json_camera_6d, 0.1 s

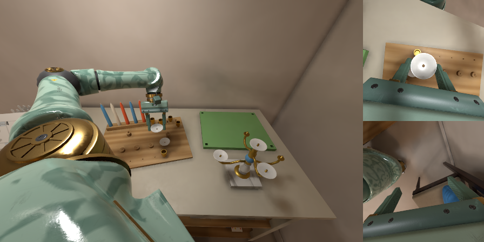R 441 621 228, 0 75 66, 97 17 -19, 110. L -111 30 598, 3 96 27, -100 5 -7, 55. Base. Head 50 41. Camera 1389, 0 -75 -66
{"right": {"position": [0.441, 0.621, 0.228], "rotation": [0.254, -0.637, 0.728, 0.967, 0.166, -0.192], "gripper": 0.110}, "left": {"position": [-0.111, 0.030, 0.598], "rotation": [0.083, 0.266, -0.960, -0.996, 0.051, -0.072], "gripper": 0.055}, "base": [0.000, 0.000, 0.000], "head": [0.874, 0.717]}

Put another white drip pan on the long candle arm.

{"right": {"position": [0.441, 0.621, 0.228], "rotation": [0.254, -0.637, 0.728, 0.967, 0.166, -0.192], "gripper": 0.110}, "left": {"position": [-0.059, 0.016, 0.582], "rotation": [0.204, 0.251, -0.946, -0.974, 0.149, -0.171], "gripper": 0.051}, "base": [0.000, 0.000, 0.000], "head": [0.874, 0.717]}
